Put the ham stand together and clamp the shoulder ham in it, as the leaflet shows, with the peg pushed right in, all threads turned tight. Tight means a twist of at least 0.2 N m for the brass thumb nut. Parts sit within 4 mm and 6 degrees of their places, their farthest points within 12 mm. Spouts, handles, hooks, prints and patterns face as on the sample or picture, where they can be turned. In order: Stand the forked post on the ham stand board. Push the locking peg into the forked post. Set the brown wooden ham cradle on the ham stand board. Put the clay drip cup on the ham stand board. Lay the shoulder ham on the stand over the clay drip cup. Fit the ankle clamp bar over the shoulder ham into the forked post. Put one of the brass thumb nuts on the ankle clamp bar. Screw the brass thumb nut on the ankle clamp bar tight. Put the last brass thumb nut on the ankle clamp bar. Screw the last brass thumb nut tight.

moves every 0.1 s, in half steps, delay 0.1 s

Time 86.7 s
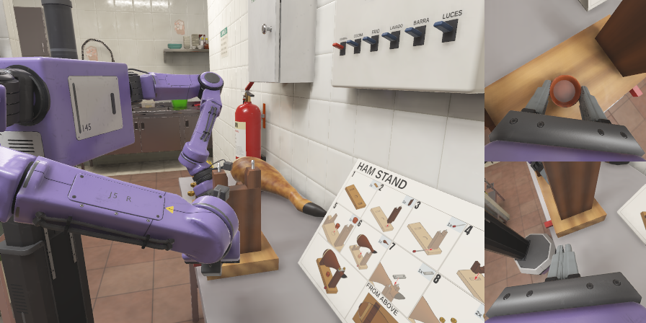C514 R485588394498567574600500502003e411517335 L486603471545585473449500414055e468507554

hold
hold
hold
hold
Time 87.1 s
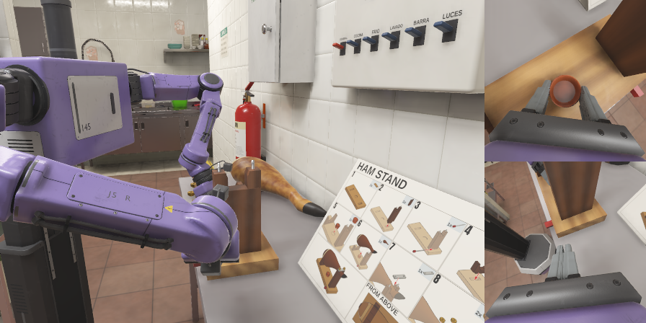C514 R485588394499567574600500502003e411517336 L487603471546584472449500414056e468508554

hold
L500500500500500500500
hold
hold
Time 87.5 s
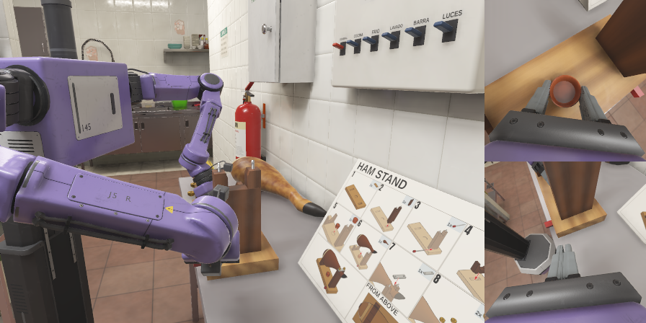C514 R485588394498567574600500502003e411517336 L487604471546584472449499414055e468508554

hold
L500500500500500500524
hold
hold
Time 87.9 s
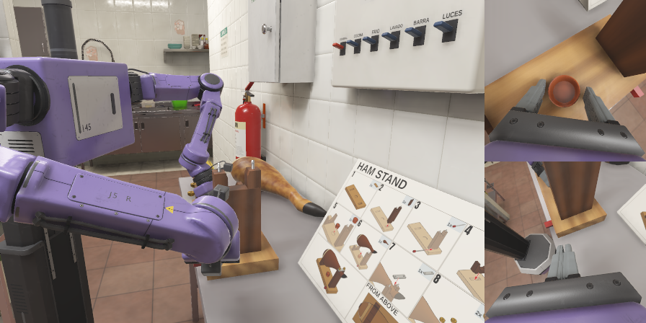C514 R485588394498567574600500502003e411517335 L487604471546584472449499414079e468508554

hold
hold
hold
L500500500500500500475
hold
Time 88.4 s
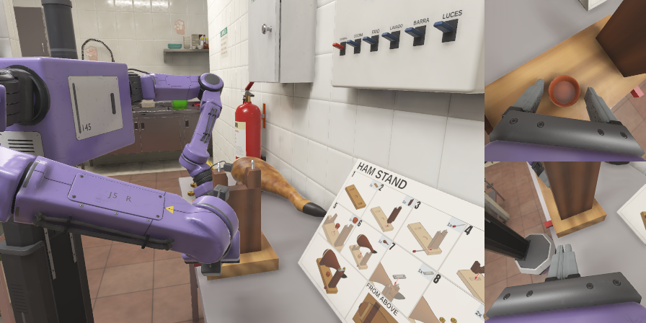C514 R485588394498567574600500502003e411517335 L487604471546584472449499414079e468508554

hold
L497500498500500500497
hold
hold
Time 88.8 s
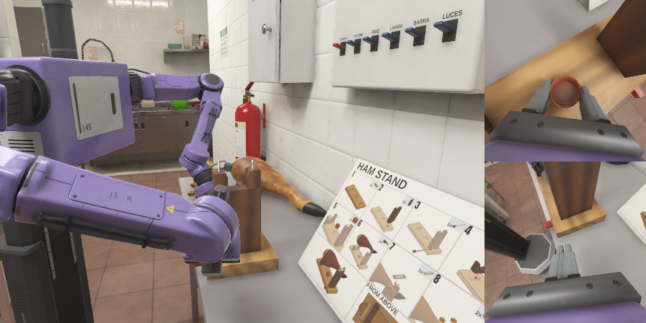C514 R485588394498567574600500502003e411517336 L487604472546584472449499414055e468508554

L497502498500502500496
L497508498502502501508
L498510499
L500512500
L502512501
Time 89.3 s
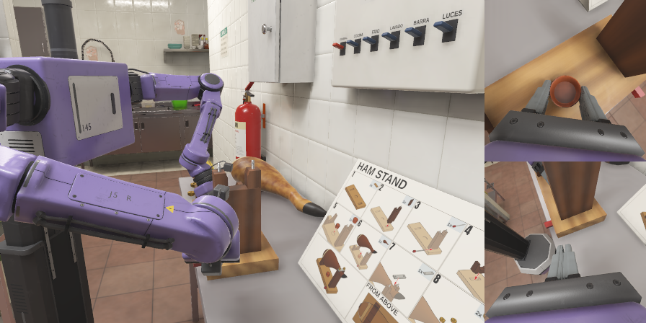C514 R485588394498567574600500502003e411517336 L487604472546584472449500414055e468508554

hold
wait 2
L503502499500500500500
hold
hold
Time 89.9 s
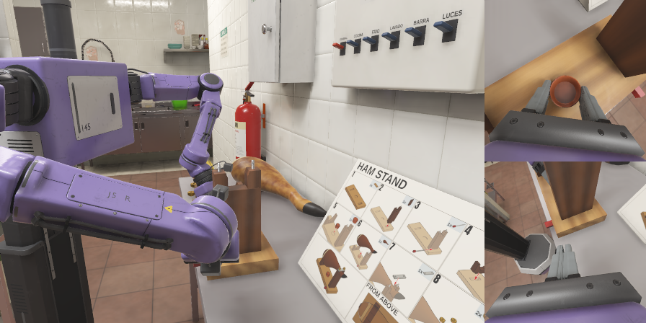C514 R484588394499567574600500502003e411517336 L487604471546584472449500414055e468508554

hold
hold
L500500500
hold
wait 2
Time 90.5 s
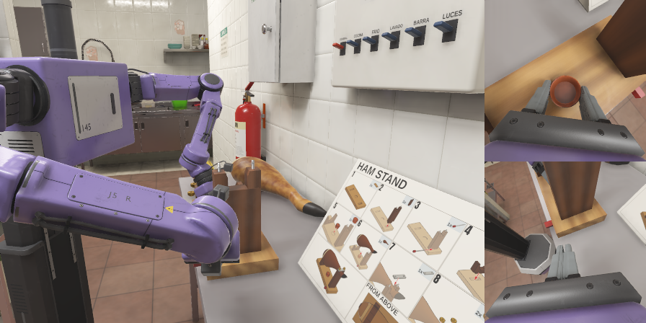C514 R485588394498567574600500502003e411517335 L487604471547584472449500414055e468508554

L500500500500500500525
hold
hold
hold
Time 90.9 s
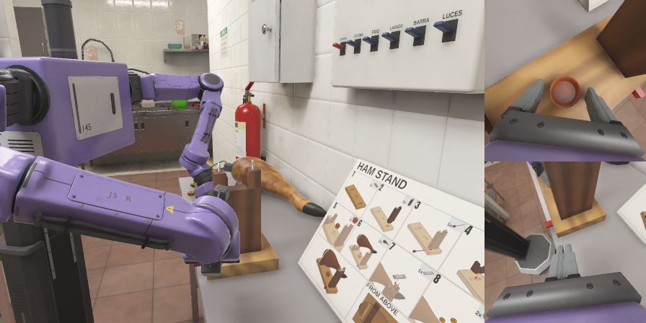C514 R485588394498567574600500502003e411517335 L487604471546584472449500414080e468508554

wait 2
R500492504500502500500 L496498502
R497480508497504501540 L493494503501500503500
R495460516494508501540 L489478507
R491440525490510501540 L486458508498500503500
R488416535486514503540 L490438508495498504500
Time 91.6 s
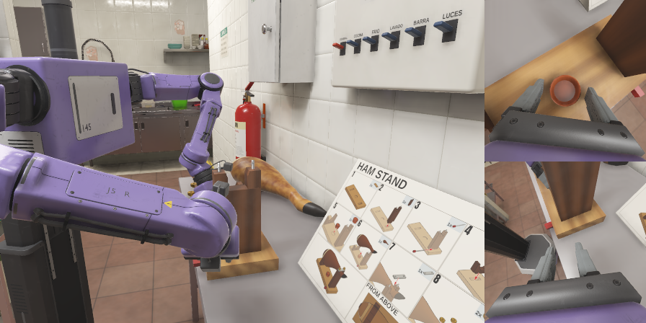C514 R485585395500568573600501500043e410516335 L487603472546585472449500414080e468507555

R486400541483518504524 L502426504491496506500
R486390545483520504500 L527424495485494509500
R485386547483522504500 L546426486481492512500
R485386547483522504500 L567430480475490513500
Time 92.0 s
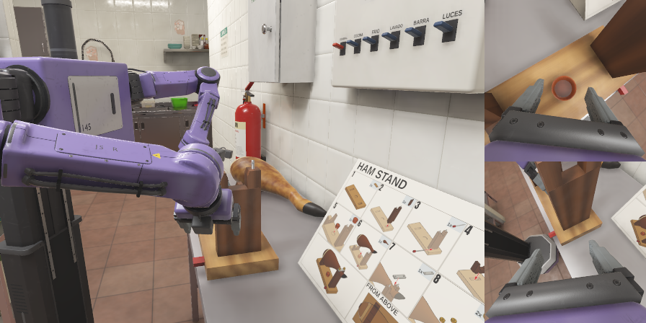C514 R483573400504573568600502492088e405510332 L486594473544585471450496414080e465501560

R485384547483522504500 L577432475474488515506
R485384547483522504500 L576440477474488515500
R486386545483522504500 L568448479478490512500
R485396543485520505500 L552462485482494510500
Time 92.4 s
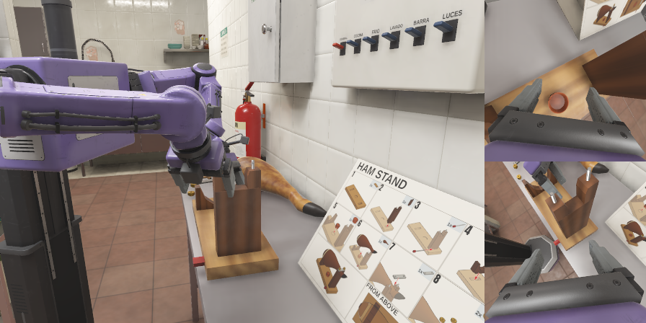C514 R481553408511580559598502479088e403503332 L497582469539584461456480412086e462498564

R487410536486518503500 L537472490487496506500
R490432527489512503500 L520484494
R493452519492508502500
R496474510
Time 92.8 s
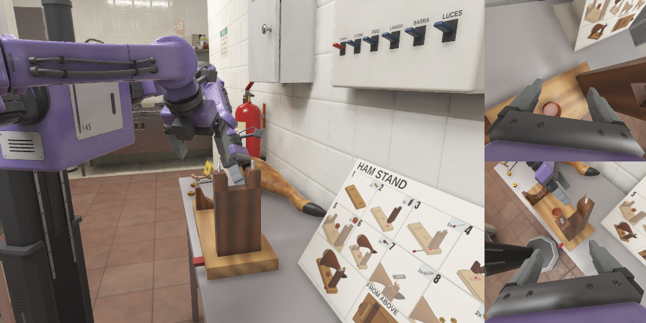C514 R478538415515584551595502469088e405496333 L504577467536582456460471413086e461497564

hold
R499496502 L500500500
hold
hold
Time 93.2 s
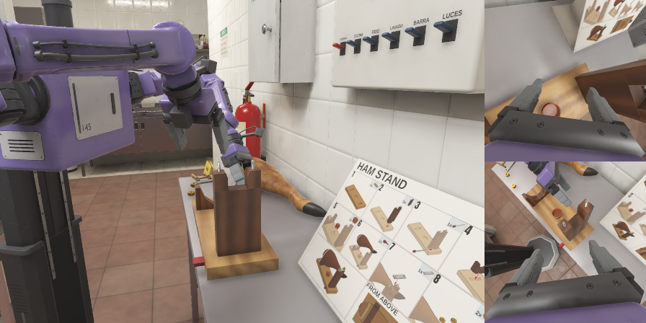C514 R478535416515586549594502467088e406494334 L504576467537582455460470413086e461497564

hold
B502500505
B505500515
B508500528
R503500502 L503502502 B512500539
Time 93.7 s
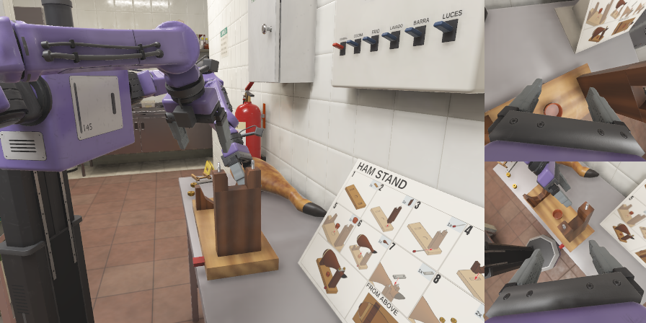C514 R480534418514585550595502469088e409494334 L505576470538582456462471412086e461497565

R504500505 B515501549
L502500504 B518501558
B520501566
R501500503 L500500504500498500500 B522502572
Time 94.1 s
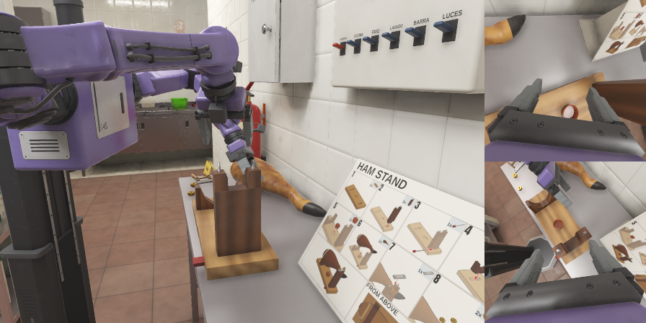C514 R490534431508585551598502481088e432494339 L509576485543582461473470408086e452497575

B524502578
B525502582
B526502582
B526502584
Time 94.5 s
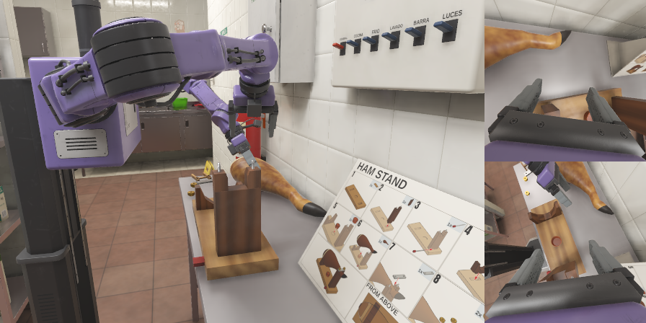C514 R506534460495585552600502506088e467494354 L511576517551582473497470404086e436497589

B526502583
B525502580
B524502575
B522502569
